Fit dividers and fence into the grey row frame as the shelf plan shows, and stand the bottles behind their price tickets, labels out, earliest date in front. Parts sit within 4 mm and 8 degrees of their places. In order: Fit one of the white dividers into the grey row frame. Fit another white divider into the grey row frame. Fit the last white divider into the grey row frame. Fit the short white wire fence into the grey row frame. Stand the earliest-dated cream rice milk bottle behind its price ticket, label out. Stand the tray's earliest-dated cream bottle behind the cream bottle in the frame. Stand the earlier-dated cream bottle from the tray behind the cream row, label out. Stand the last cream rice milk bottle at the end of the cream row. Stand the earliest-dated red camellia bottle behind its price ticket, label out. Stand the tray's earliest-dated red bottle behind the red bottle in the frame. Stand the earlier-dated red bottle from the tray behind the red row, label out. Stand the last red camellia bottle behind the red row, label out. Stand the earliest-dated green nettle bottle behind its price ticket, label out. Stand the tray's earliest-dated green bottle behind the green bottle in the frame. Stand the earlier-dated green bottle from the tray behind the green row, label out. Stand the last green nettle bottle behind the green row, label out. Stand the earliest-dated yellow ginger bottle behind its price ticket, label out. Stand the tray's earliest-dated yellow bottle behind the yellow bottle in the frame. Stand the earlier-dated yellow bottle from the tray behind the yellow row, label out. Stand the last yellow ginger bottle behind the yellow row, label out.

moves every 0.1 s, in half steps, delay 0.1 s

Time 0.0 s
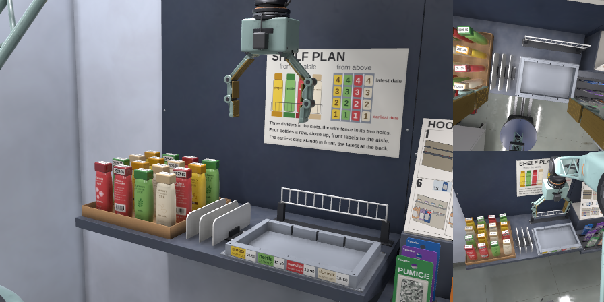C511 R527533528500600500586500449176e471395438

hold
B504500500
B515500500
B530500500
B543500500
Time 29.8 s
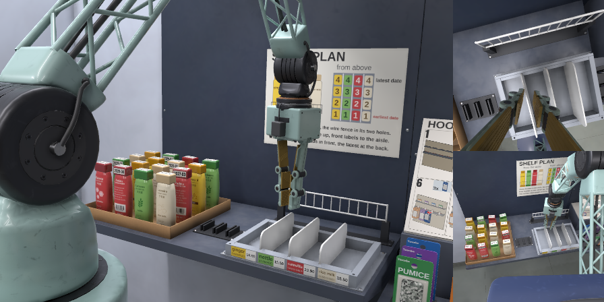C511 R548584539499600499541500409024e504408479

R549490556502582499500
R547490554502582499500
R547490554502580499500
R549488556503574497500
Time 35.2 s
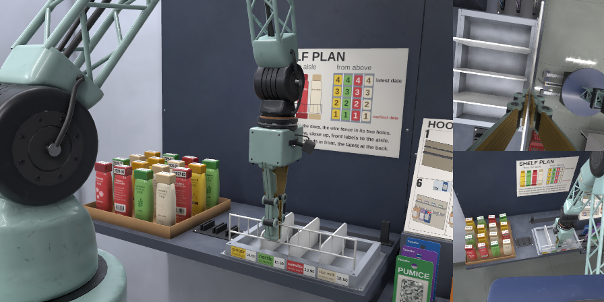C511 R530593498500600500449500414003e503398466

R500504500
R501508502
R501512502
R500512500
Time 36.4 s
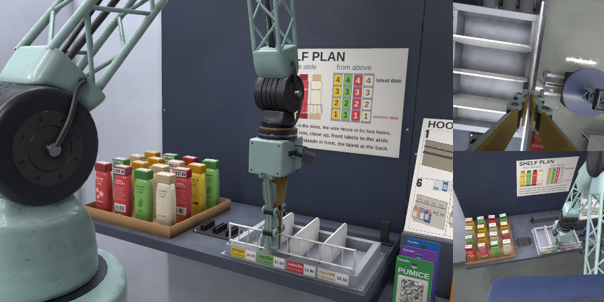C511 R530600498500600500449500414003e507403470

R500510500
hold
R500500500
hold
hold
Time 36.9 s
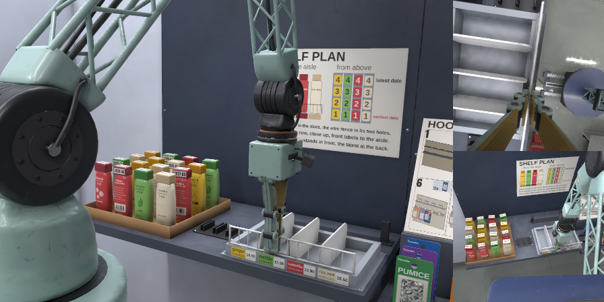C511 R530601498500600500449500414003e507404471

hold
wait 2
R500500500500500500514
hold
hold
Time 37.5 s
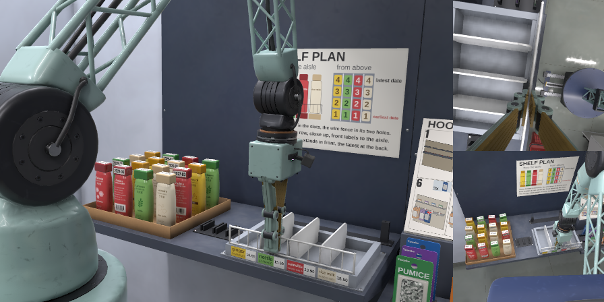C511 R530601498500600500449500414005e507404471

hold
hold
hold
hold
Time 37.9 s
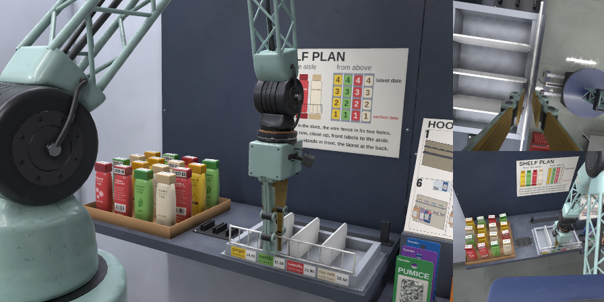C511 R530601498500600500449500414020e507404471

hold
R500480500
R500460500
R496438501
R489430512
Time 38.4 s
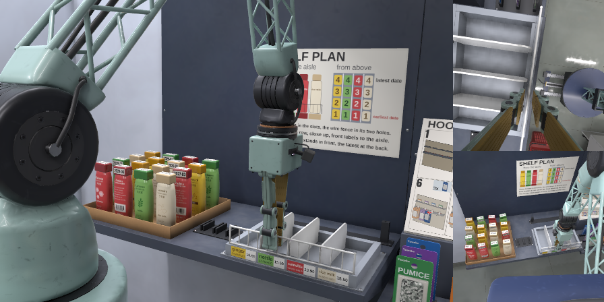C511 R530593498500600500449500414020e503398466

R470432535
R449446560498496501540
R434462577498488501540
R430468581501478502540
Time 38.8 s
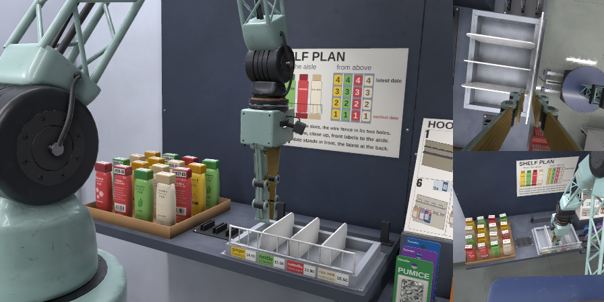C511 R520581510501600499452500412020e489391465

R428472583501468502540
R428472583501460502540
R428472585501458504537
R428472583501458504500
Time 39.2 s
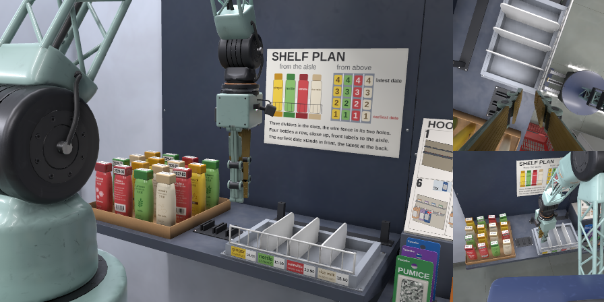C511 R505574527501600499478499402053e476390470

R429474584503458503500
R427474584503456503500
R428474583503456503500
R428476583503458503500
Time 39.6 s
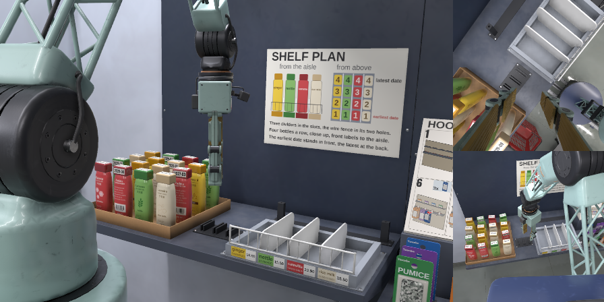C511 R489568545501600499510499401062e466391476

R428480585503458503500
R426484587503458503500
R426492587503458503500
R426496587503458503500
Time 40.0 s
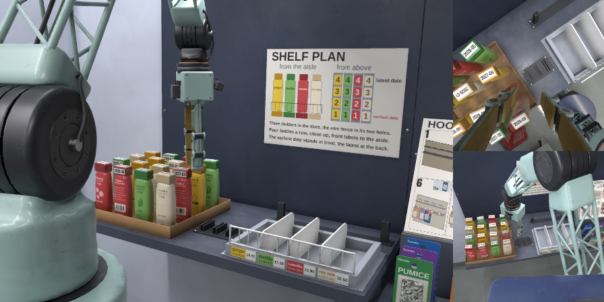C511 R474564564501600499541498409062e457395484

R426500587503458503500
R425504585503458503500
R426504587503460503500
R426504587503462503500
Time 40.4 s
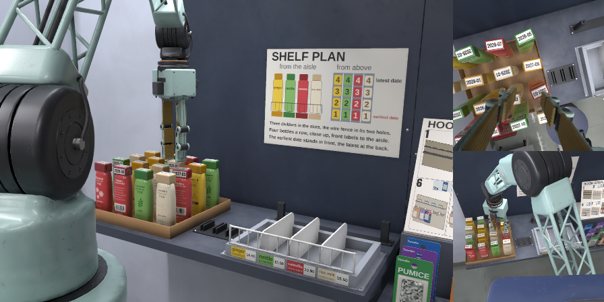C511 R458563582501600498567498426062e448402494

R426506587505472503500
R428506585505484503500
R428504585504492502500
R428506585
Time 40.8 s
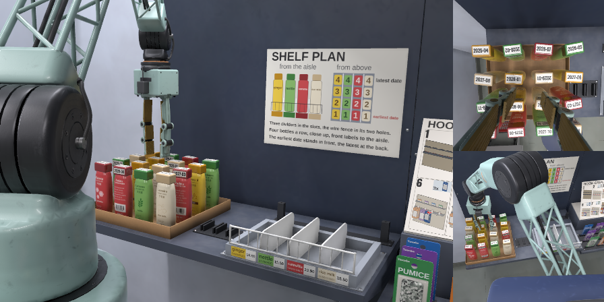C511 R444564598501600498577499436062e440412505

R431506580
R439506571
R457504551
R473504533
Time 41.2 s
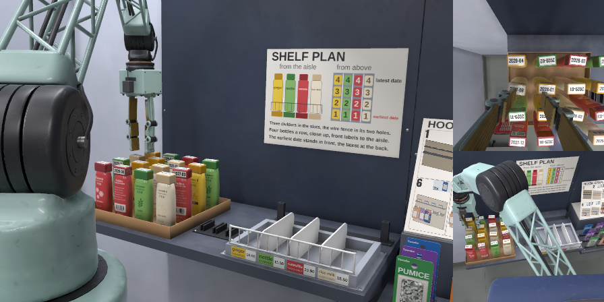C511 R429565615501600498578498437062e433422514

R489502515
hold
R501500502
hold
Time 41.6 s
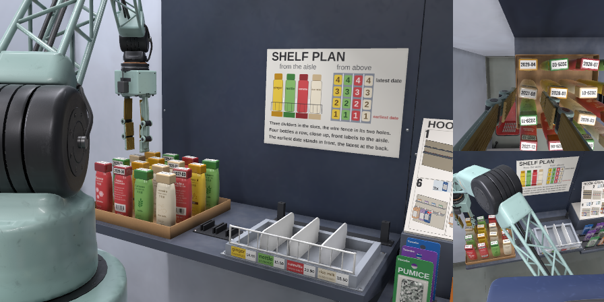C511 R427565617500600500577499437062e432423514

R500504500
R500516500
R503530503
R503540503
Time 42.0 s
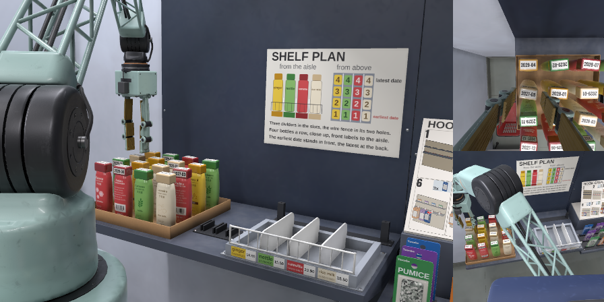C511 R427567618500600500577500437062e432424516

R501538502500500500497
R500524500
R500510500
hold
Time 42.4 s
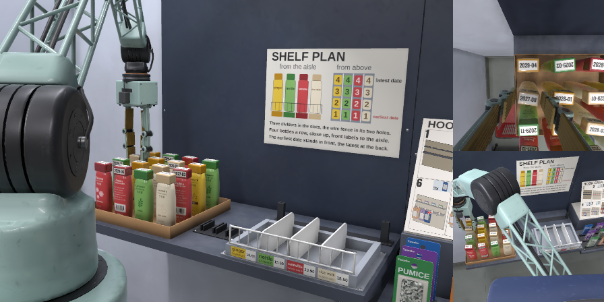C511 R428574618500600500577500437059e432427518

hold
R500500500
R500500500500500500486
hold
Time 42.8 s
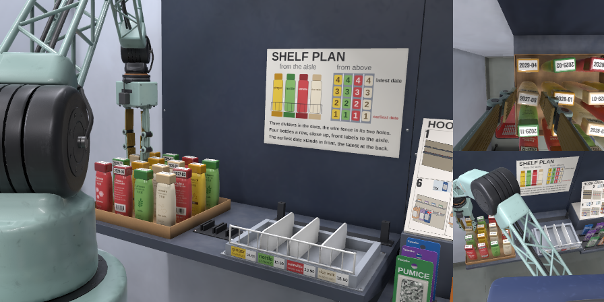C511 R428574618500600500577500437050e432427518

hold
R500500500500500500493
R500500500500500500493
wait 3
R500484500
R500466500
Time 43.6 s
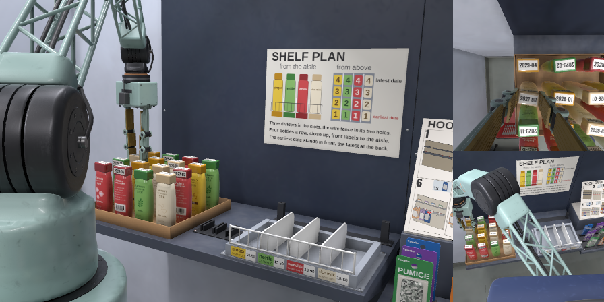C511 R428573618500600500577500437049e432427517

R500434500
R500410500
R499394498
R500390500
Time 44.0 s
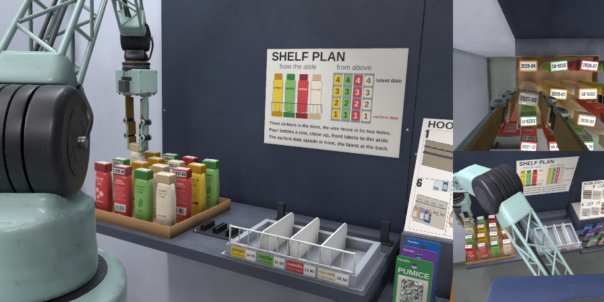C511 R428558618500600500577500437049e433419511

R500390500
R502390499
R508398494
R520406483
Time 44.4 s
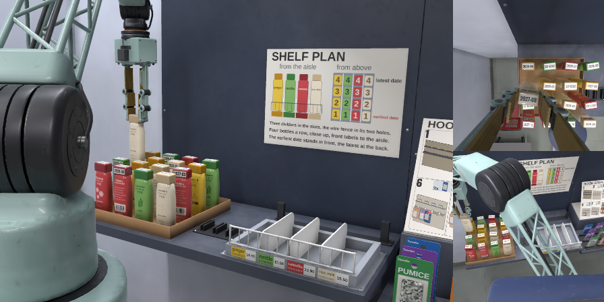C511 R428532617500600500577500437049e433412504

R542434463
R563462441
R576486432500498500500
R580494427498496501500
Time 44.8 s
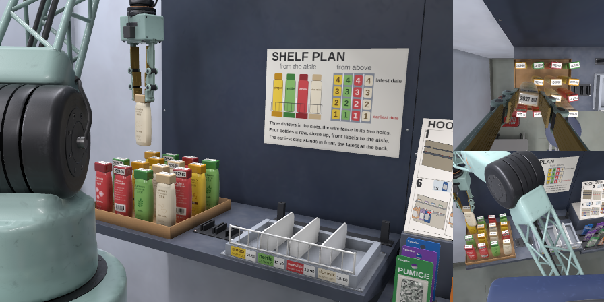C511 R441522606500600501578501437049e439401493

R580498427
R581498425496498498500
R580498427495496497500
R580498427
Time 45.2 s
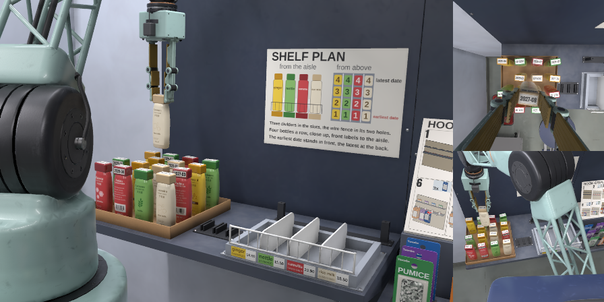C511 R456522592499600502579502439049e448392480

R581498425496496498500
R581498425
R581498425497498497500
R580500427497496497500
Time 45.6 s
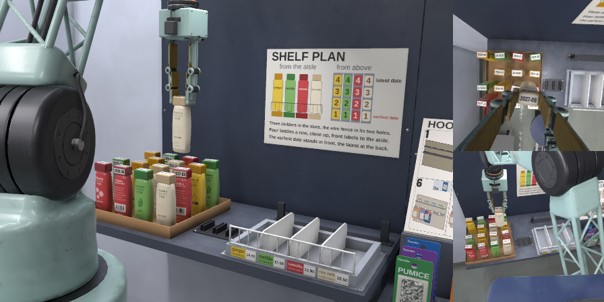C511 R475522573499600501581502441049e455385469

R580504427
R580512427496498498500
R578516428496496498500
R579522430
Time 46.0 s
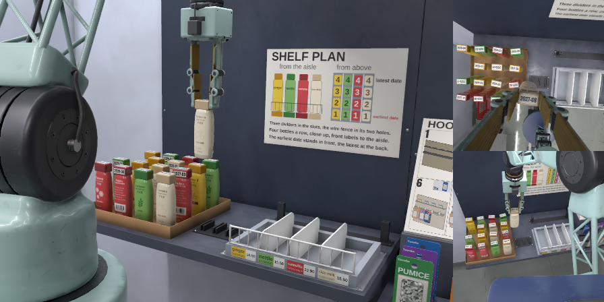C511 R492525557499600501582502443049e462381459

R579524430497498497500
R578526428497498497500
R578524428497496497500
R578526428
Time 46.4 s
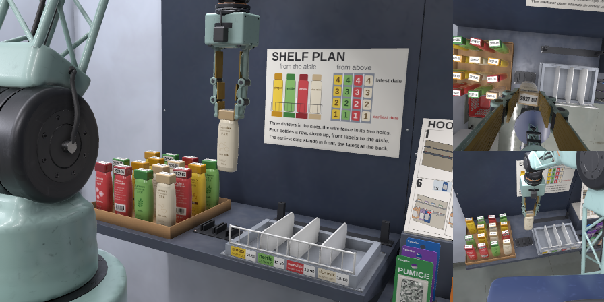C511 R509530542499600501584502445049e469379452

R578526428496498498500
R579526430497496497500
R579526430
R578524428497498497500
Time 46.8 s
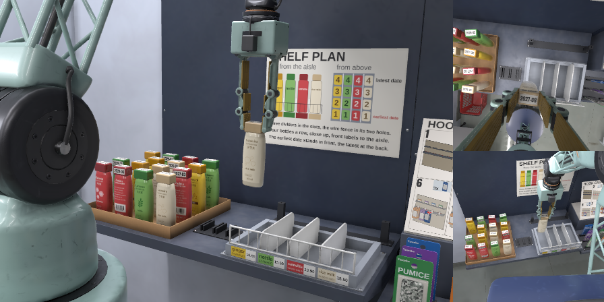C511 R524536528499600501585502447049e477379447

R578526428
R579526430497498497500
R579526430
R579526430
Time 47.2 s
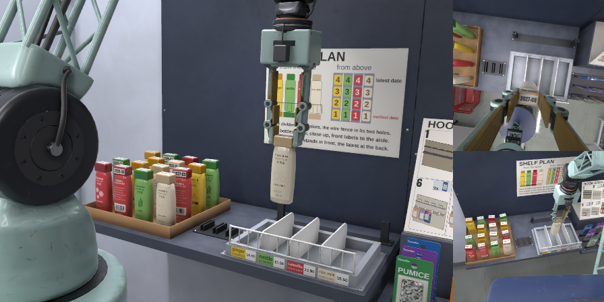C511 R543542510499600501586502449049e486380442

R579526430
R578526431
R573524435
R564522442
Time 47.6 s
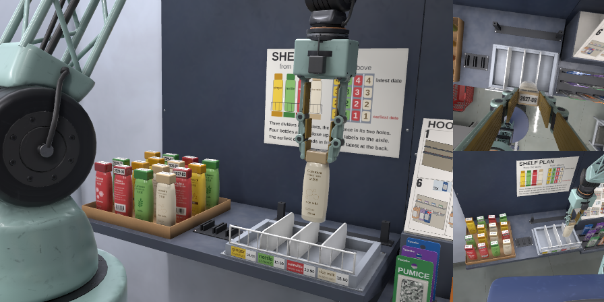C511 R558547496499600501586502449049e496382438

R547516459
R529508476
R512502490
R504500499
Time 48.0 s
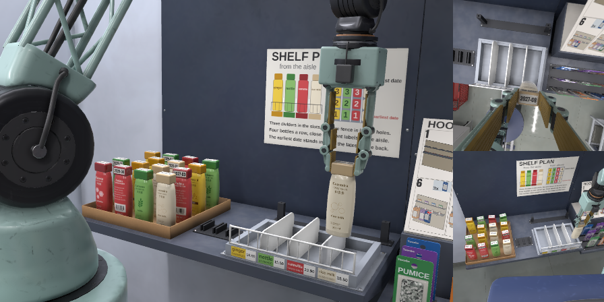C511 R567550488499600501586501448049e501383436

hold
hold
R500518500
R502540499
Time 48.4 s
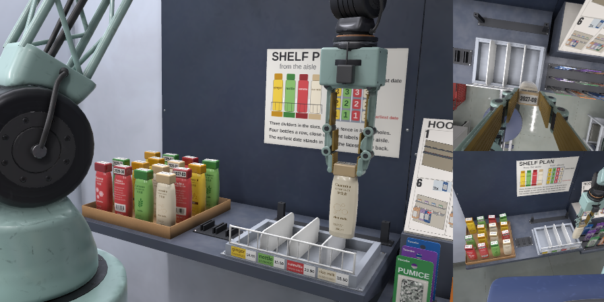C511 R567551488500600500586500448049e501384437

R503566500
R500578500
R501576502
R500560500
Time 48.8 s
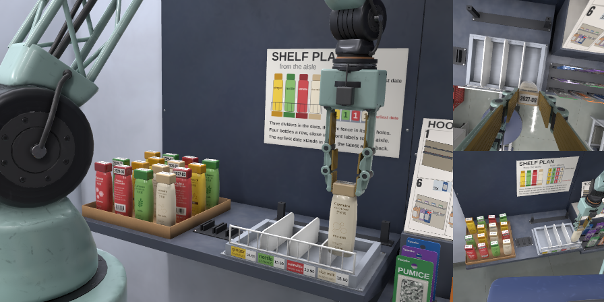C511 R567566488500600500586500448049e510390443

R499538498
R499522498500500500510
R500508500500500500506
hold
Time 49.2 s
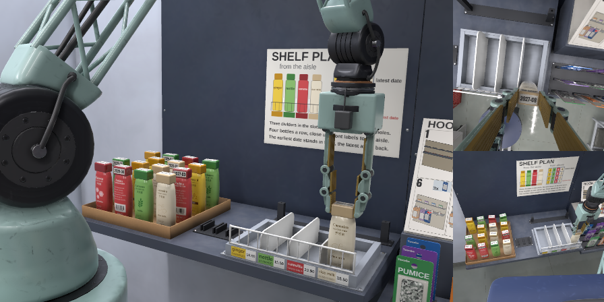C511 R567574488500600500586500448050e513393446

hold
hold
hold
hold
hold
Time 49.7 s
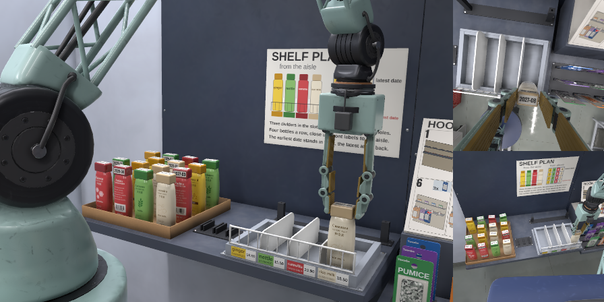C511 R567574488500600500586500448055e513393446

hold
R500484500
R496466501
R480458514
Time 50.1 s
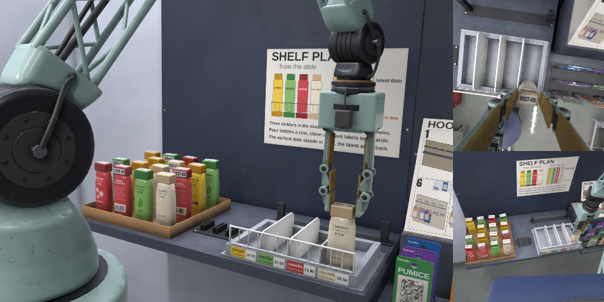C511 R566569488500600500586500448055e511391444

R463462531
R440476550
R423488561498502501507
R417496569
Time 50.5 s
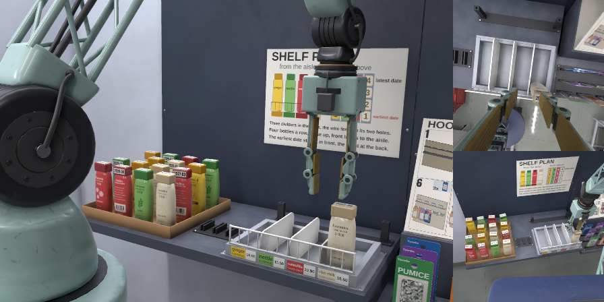C511 R553564500501600499585499448057e501388447

R417500566501502502500
R417502566501504502500
R415502567503504503500
R415502567503504503500
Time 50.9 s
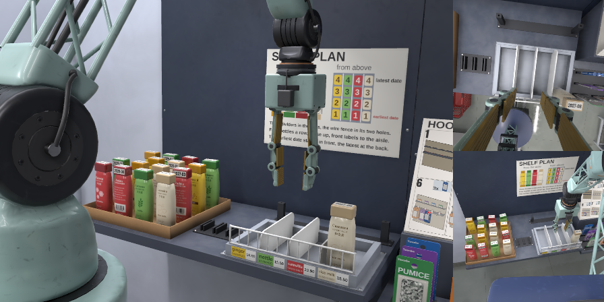C511 R537564512501600499584498446062e491387456

R415500567503504503500
R415502567503504503500
R415502567
R415502567504504505500
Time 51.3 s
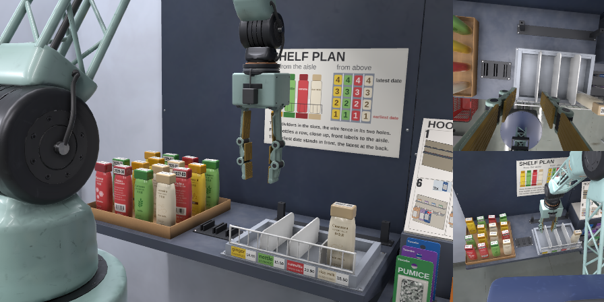C511 R518564527502600499582498443062e481388464

R417502569
R418500567501504504500
R415500567501504504500
R415502567
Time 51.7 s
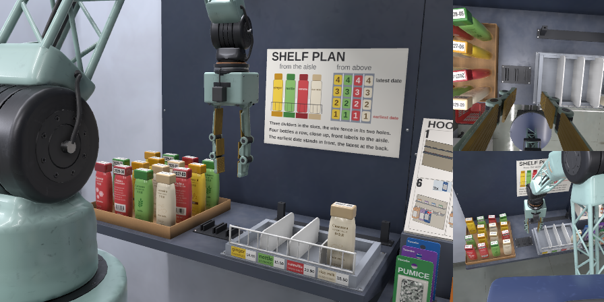C511 R498564544501600499580498441062e471390472

R415502567503502503500
R417502569503504503500
R417502569503504503500
R417502569504504505500
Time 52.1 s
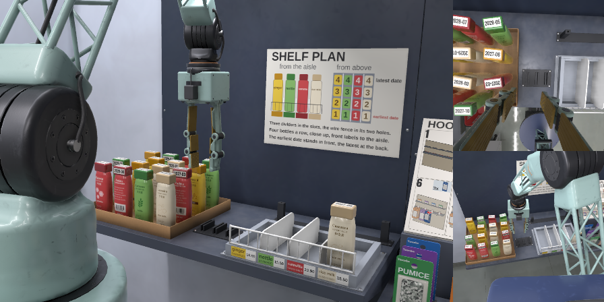C511 R480565558501600498579498439062e461393480

R415502567
R415500567503502503500
R418500567
R423502564
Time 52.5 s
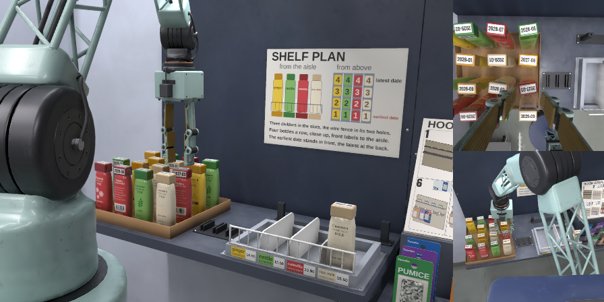C511 R462565573501600498578498437062e452398488

R434502555
R452502539
R472502523
R488500510
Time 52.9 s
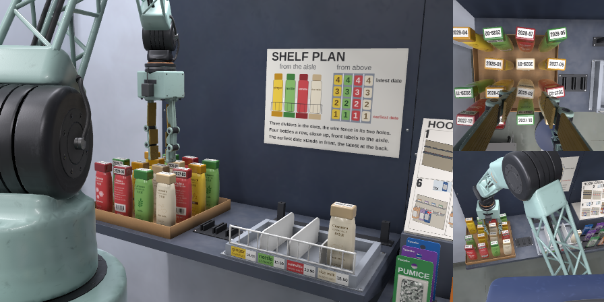C511 R453565580501600499578498437062e446401493

hold
hold
hold
R503514500501502502500
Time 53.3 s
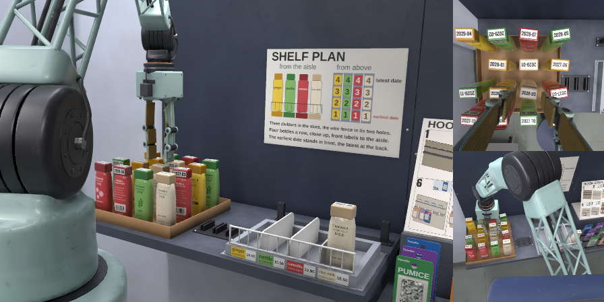C511 R452565580500600500578500437062e446401493

R504530502
R503540503
R500538500500500500497
R500524500
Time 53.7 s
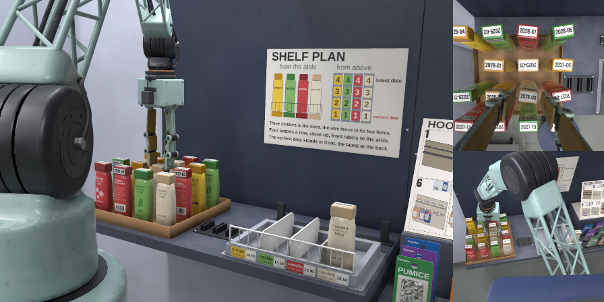C511 R453572580500600499577500437062e447405497

R500510500
R500502500
hold
hold
R500500500500500500486
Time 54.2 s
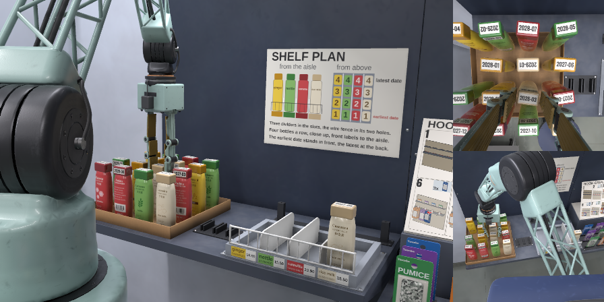C511 R453574580500600500577500437059e447405498

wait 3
R500500500500500500493
R500500500500500500504
hold
hold
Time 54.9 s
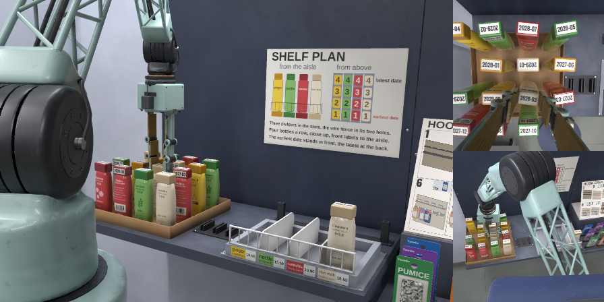C511 R453574581500600500577500437049e447405498

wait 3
R500484500
R500464500
R500432500
R500408500
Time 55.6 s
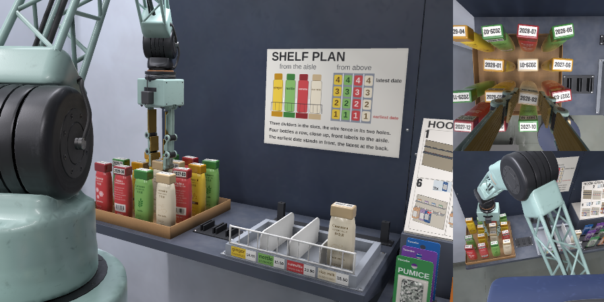C511 R453563581500600500577500437049e446402493

R499392498
R500390500
R501388502
R503390500
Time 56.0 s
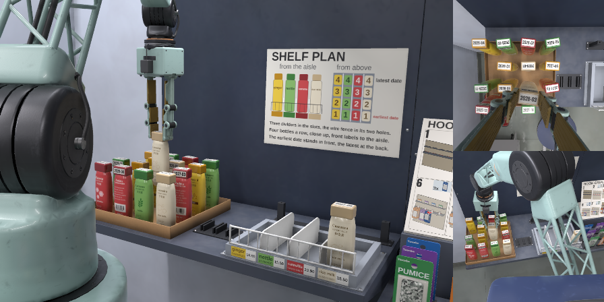C511 R453542580500600500577500437049e445393482

R511396494
R526408484
R552438465
R574468452500498500500
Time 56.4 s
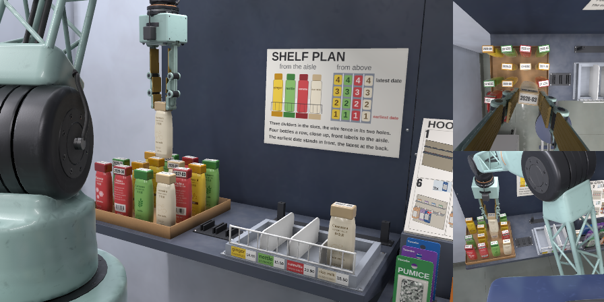C511 R461523575500600501578501437049e447386471

R588490446
R593496439499496498500
R593502439497496497500
R593508439497496497500
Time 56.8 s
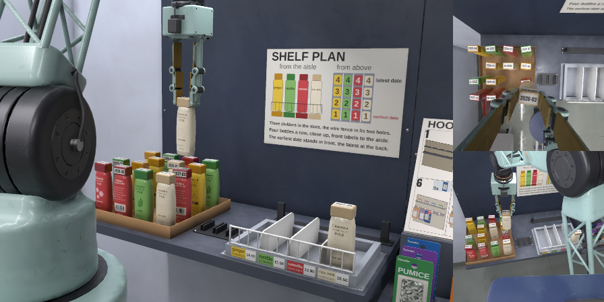C511 R480522562499600501579502439049e455381461

R593514439497496497500
R593518439497496497500
R591522441497496497500
R589528442497496497500
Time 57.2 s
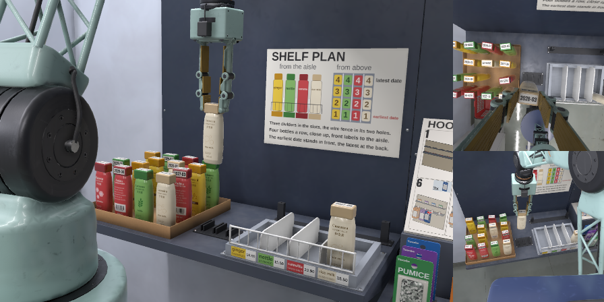C511 R498526551498600502581502442049e464380455

R589528442497496497500
R591528441497496497500
R591528441497496497500
R589528442497496497500
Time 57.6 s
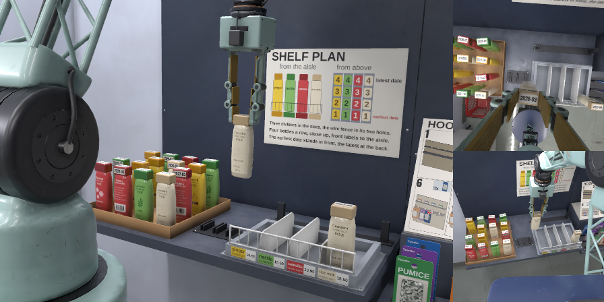C511 R518532538498600501583502444049e473380452

R589528442496496495500
R589528442496496495500
R591528441497496497500
R591528441497496497500
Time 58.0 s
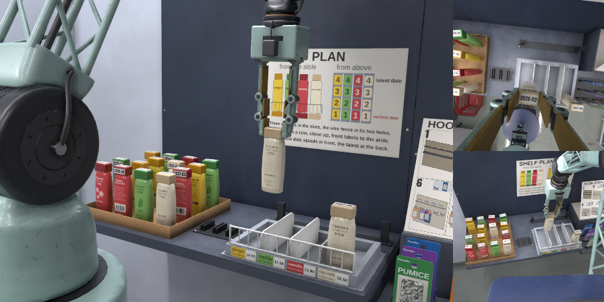C511 R540539523498600501585502447049e483381449

R592528442499496496500
R589528442
R591528441
R589528442497500497500
